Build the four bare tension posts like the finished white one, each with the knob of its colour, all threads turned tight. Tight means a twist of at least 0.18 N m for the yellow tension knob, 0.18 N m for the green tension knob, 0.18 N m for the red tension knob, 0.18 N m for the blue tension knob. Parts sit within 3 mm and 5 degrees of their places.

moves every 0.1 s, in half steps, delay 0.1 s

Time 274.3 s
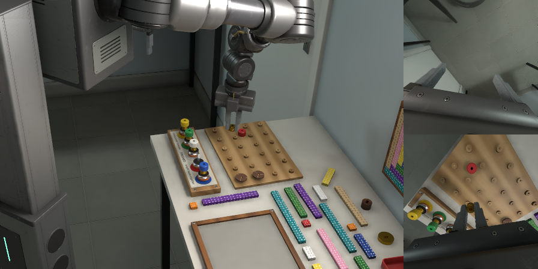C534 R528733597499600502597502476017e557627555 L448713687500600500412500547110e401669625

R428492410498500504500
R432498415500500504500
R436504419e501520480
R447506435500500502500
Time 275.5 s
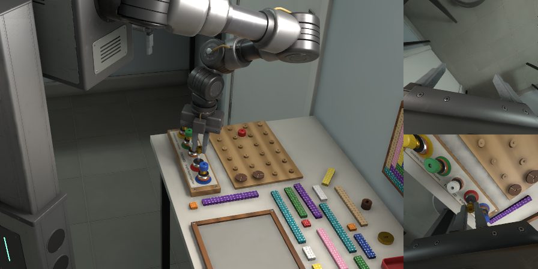C534 R505732569495600501597505477017e559633546 L448713687500600500412500547110e401668625

R500512500
R500512500
R500510500
R502510498
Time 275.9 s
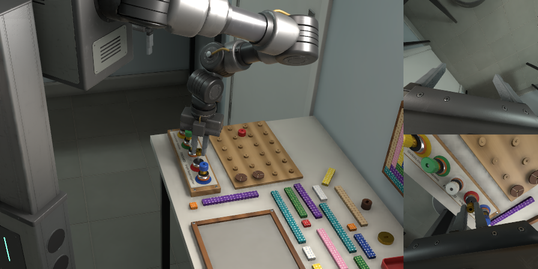C534 R505735569495600501597505477017e558635546 L448713687500600500412500547110e401669625

R502512498
R502512500
R502512500
R502512500500500498500
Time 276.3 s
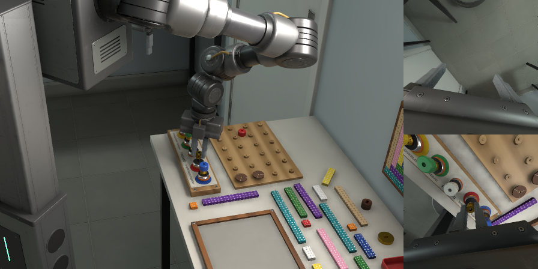C534 R505737569495600501597505477017e558636545 L448713687500600500412500547110e401668625

R500514500498500496500
R500512500498500494500
R498510500498500492500
R498508500
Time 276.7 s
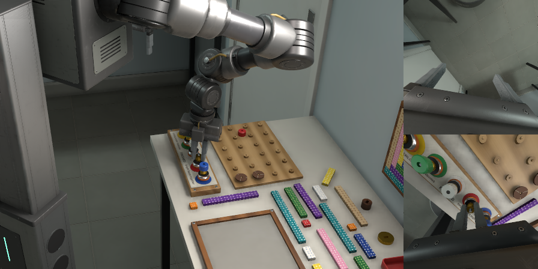C534 R505739569498600501597502477016e556638547 L448713687500600500412500547110e401669625

R498508500
hold
hold
R500502500500500500519
hold
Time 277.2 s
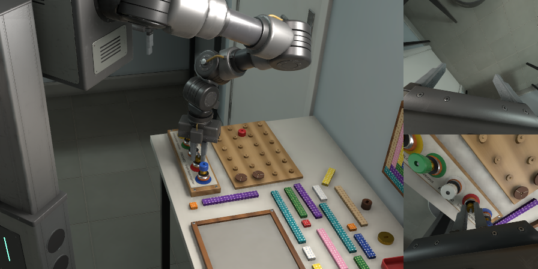C534 R505740569500600500597500477016e555639548 L448713687500600500412500547110e401668625

hold
hold
hold
hold
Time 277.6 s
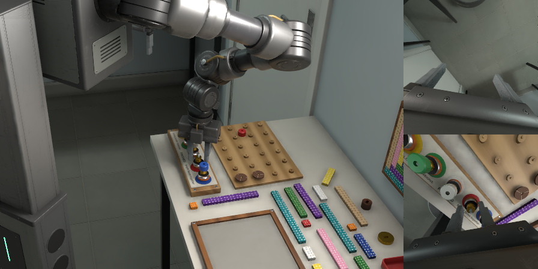C534 R505741569500600500597500477035e555640548 L448713687500600500412500547110e401669625

R500498500
R500480500
R502456500
R509446512500506500500
R519452527498514500500
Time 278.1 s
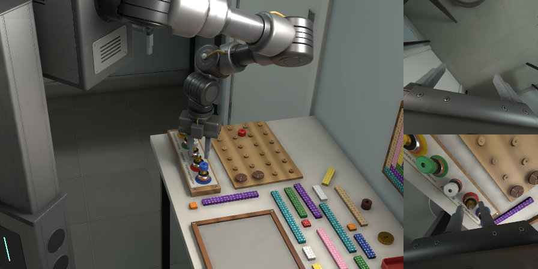C534 R505735569500600500597500476035e556637549 L448713687500600500412500547110e401668625

R536470550498524500500e507462518
R549488570500534500500
R558502581500538500500
R560510583500540500500
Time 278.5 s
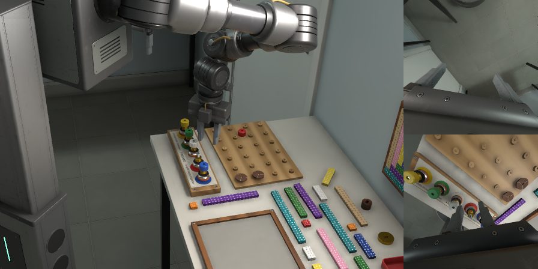C534 R513730580500600500591500458035e558630551 L448713687500600500412500547110e401669625

R558516581500540498500
R556520581500540498500
R556524581500538500500
R558524581502538500500
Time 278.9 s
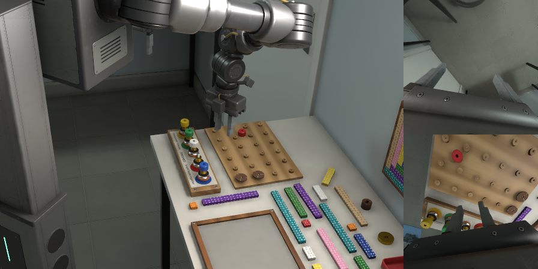C534 R525734597500600499576500435035e556630555 L448713687500600500412500547110e401669625

R558524577500538498500
R554522575500536498500
R543518562500528500500
R534512546502518500500
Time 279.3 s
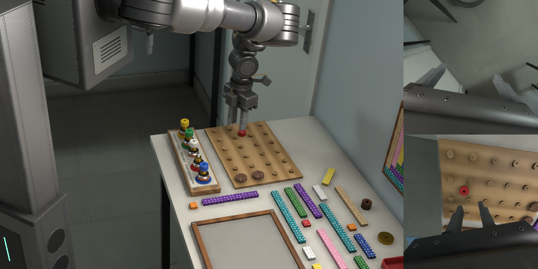C534 R536738612500600499557499418035e549633563 L448713687500600500412500547110e401669625

R519506525502508498500
hold
hold
hold
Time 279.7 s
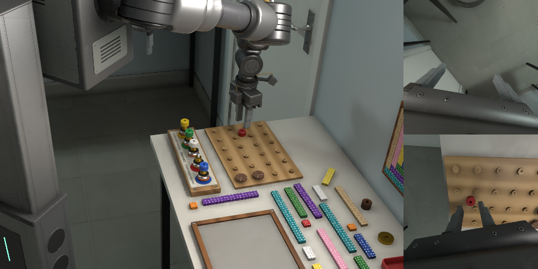C534 R539740617500600500552500415035e545635568 L448713687500600500412500547110e401669625

hold
R500514500
R500528500
R498538500
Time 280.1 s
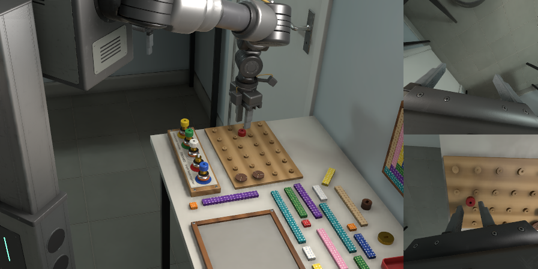C534 R540742617500600500552500415035e544637568 L448713687500600500412500547110e401669625

R498538500
R500532500
R500522500
R500512500
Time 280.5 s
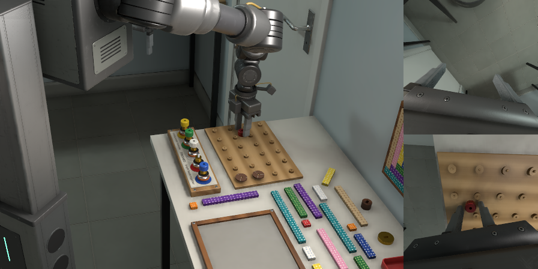C534 R539748617500600500552500415035e541640569 L448713687500600500412500547110e401669625

hold
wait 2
R500500500500500500465
hold
hold
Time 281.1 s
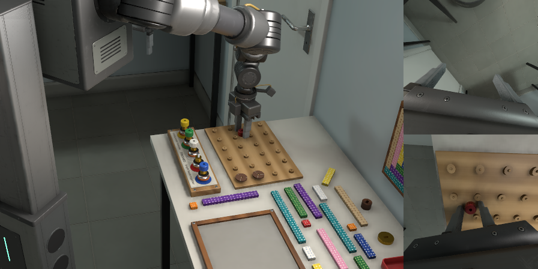C534 R539749617500600500552500415035e540641569 L448713687500600500412500547110e401669625

hold
hold
hold
R500488500
R500468500
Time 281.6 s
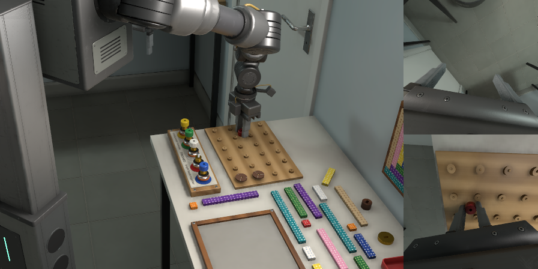C534 R539749617500600500552500415025e540641569 L448713687500600500412500547110e401669625

R496452494500492500500e530460491
R487446481500478500500
R476454465500452500500
R466468452500424502500
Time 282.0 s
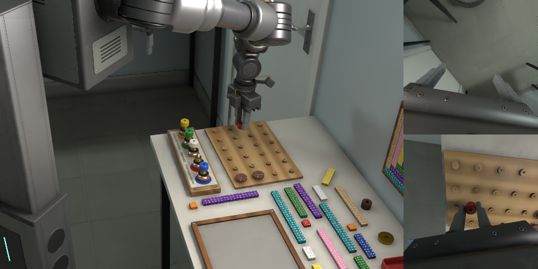C534 R538740615501600500561500421025e545635567 L448713687500600500412500547110e401669625

R461480444498406502500
R457484442498396500500
R457484442500396500500
R457484440500396502500
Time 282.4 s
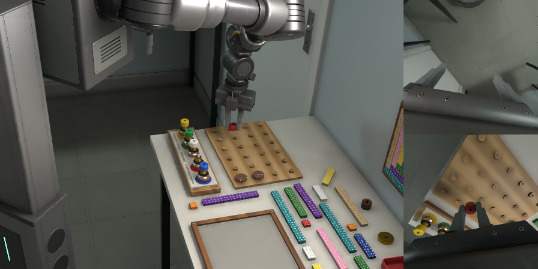C534 R530736604501600500597499474025e552628563 L448713687500600500412500547110e401669625

R459482440500396502500
R457484440498396500500e510472498
R457486440498398500500
R457488440498396500500e506496490
